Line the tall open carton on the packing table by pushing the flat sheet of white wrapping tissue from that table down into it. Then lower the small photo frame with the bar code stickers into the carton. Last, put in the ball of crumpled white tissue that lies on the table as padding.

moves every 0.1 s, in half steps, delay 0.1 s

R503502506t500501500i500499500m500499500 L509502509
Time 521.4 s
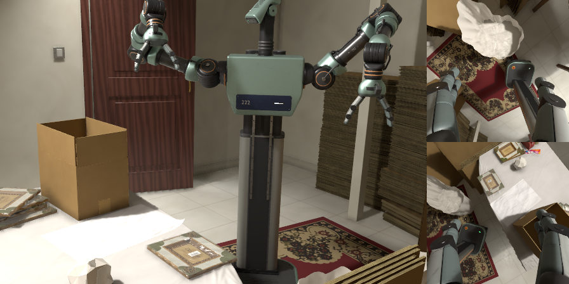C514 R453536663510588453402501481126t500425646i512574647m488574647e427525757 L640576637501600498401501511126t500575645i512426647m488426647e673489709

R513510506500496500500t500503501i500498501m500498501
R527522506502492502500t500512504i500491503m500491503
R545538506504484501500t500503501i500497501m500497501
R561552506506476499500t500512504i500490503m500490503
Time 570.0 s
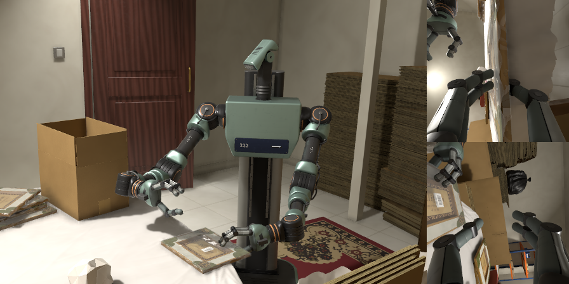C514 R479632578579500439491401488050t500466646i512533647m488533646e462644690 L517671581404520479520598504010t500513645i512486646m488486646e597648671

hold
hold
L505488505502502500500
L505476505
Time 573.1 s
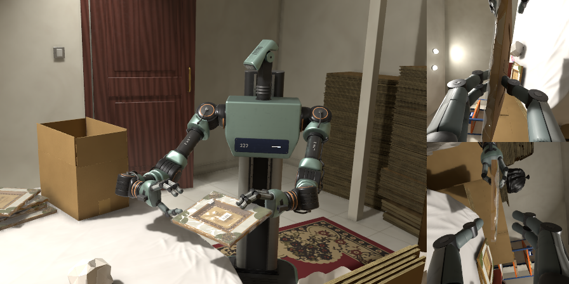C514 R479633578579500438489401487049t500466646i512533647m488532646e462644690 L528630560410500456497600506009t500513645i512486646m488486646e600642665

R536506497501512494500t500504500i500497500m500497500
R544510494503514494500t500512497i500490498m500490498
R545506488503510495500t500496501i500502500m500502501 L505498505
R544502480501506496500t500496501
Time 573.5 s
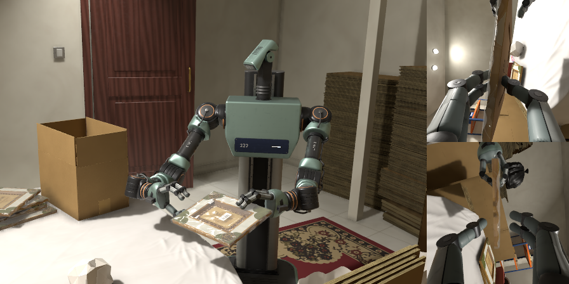C514 R488634576573498432484402486032t500476644i512525646m488525645e468650693 L528630560410500456497600506009t500513645i512486646m488486646e600642665

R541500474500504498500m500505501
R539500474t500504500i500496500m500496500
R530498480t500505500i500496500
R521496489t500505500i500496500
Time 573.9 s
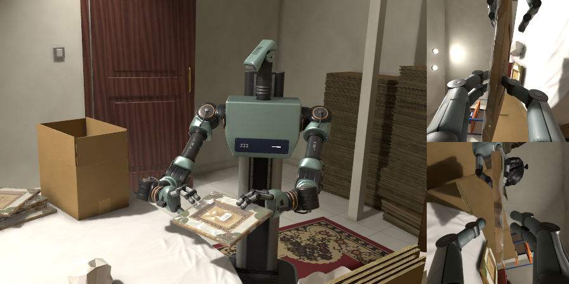C514 R495634569572497431483402487035t500473645i512526646m488526647e474650688 L528630560410500456497600506009t500513645i512486646m488486646e600642665

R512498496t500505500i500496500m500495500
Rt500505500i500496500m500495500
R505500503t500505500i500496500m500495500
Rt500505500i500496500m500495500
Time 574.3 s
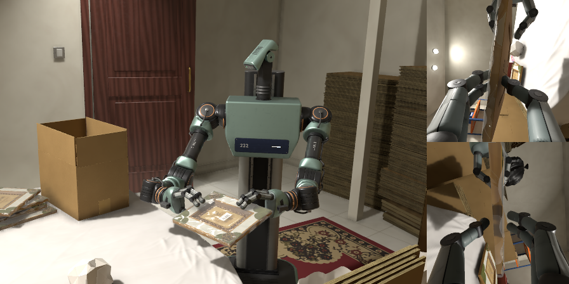C514 R496634568572497431483402487025t500479645i512522646m488521647e475649687 L528630560410500456497600506009t500513645i512486646m488486646e600642665

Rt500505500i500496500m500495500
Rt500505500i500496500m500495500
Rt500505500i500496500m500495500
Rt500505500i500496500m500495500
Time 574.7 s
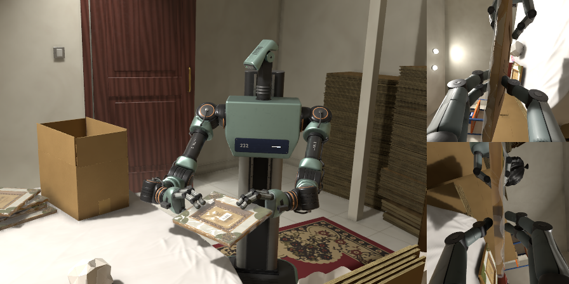C514 R496634568572497431483402486015t500485645i512518646m488515647e475649687 L528630560410500456497600506009t500513645i512486646m488486646e600642665

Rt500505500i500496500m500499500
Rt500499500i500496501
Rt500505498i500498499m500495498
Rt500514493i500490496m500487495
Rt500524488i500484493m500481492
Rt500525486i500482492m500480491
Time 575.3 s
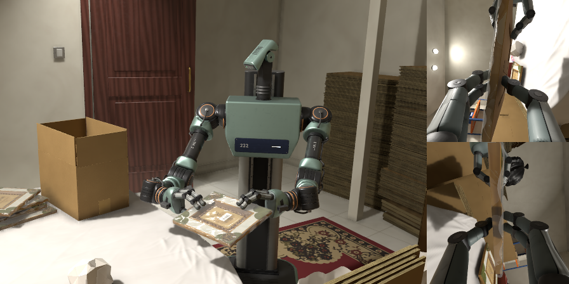C514 R496634568572497431483402486009t500488645i512515646m488514646e475649687 L528630560410501456497600506009t500513645i512486646m488486646e600642665

Rt500524487m500480491
Ri500482492
Lt500484492i500515493m500515493
Lt500494498i500505498m500505498
Lt500501500i500499500m500499500
Lt500502500i500498500m500498500
L507498507t500503500i500497500m500497500
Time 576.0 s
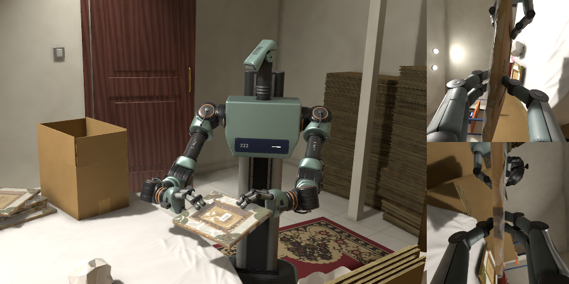C514 R496634568572497431483402486009t500488645i512515646m488514646e475649687 L528630560410500456497600506014t500516645i512484646m488485647e600642665

L516500512t500503500i500496500m500496500
L528500514t500512500i500488500m500488500
L545498520t500520499i500484500m500484500
L562496526500498500500t500520499
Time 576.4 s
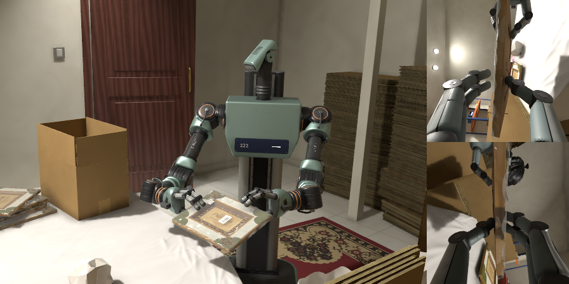C514 R496634568572497431483402486009t500489644i512515646m488514647e475649687 L534629562410500456497600506035t500527646i512475646m488475647e603646667

L578492522500496500500t500511499
Rt500521489i500480490m500478490 L589486514498496502500t500501500
L596478507496494503500t500496501
L601470500496492501500
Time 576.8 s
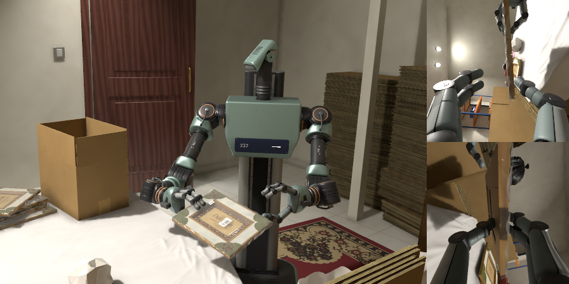C514 R496634568572497431483402486009t500489644i512515647m488515647e475649687 L552626565412499452497600505052t500536645i512467646m488467647e614652670

L601462502496492499500
L602458506494492499500
L592460512494494501500
L587458514496494499500
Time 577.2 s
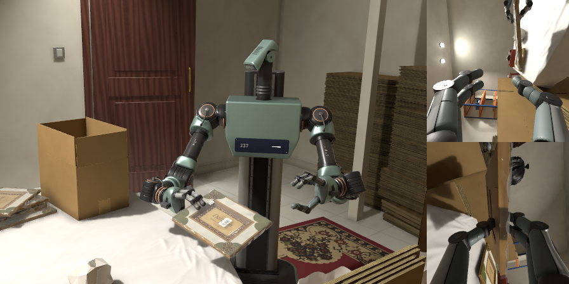C514 R496634568572497431483402486009t500489644i512515647m488515647e475649687 L575616566415499447498600501050t500534646i512467646m488467647e630652671

L567466515496496499500
L544476514
L523488509
hold
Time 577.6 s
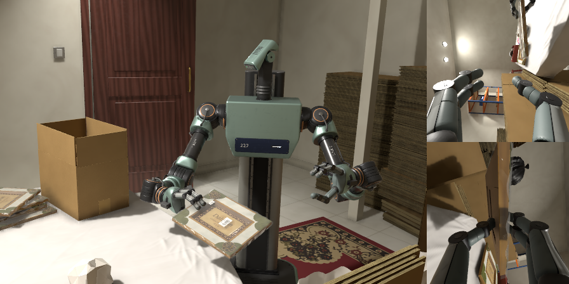C514 R496634568572497431483402486009t500489644i512515647m488515647e475649687 L583612568416498446498600500050t500534646i512467646m488467647e639651672

hold
Rt500520490i500479490
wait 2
L504502501
L506502501
hold
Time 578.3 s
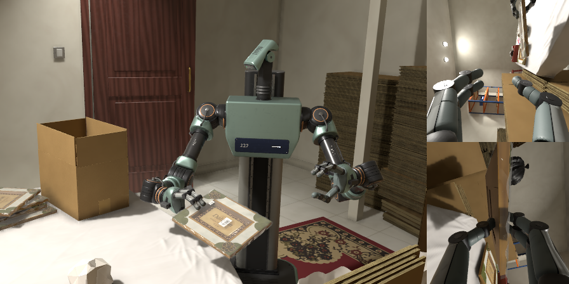C514 R496634568572497431483402486009t500489644i512515647m488515647e475649687 L583612568416498446498600499050t500534646i512467646m488467647e639650672

hold
L505502503
hold
R500498502498502498500
R494500497493508495500
R484502488489514493500
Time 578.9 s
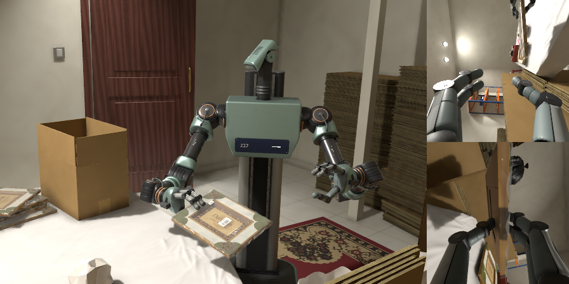C514 R495634567570495429481402489009t500489644i512515647m488515647e475650688 L583612568416498446498600499050t500534646i512467646m488467647e639651672

R475502481484520490500
R468502476483526490500t500519491i500479489m500477489
R466506474483530490500
R464504475484532488500
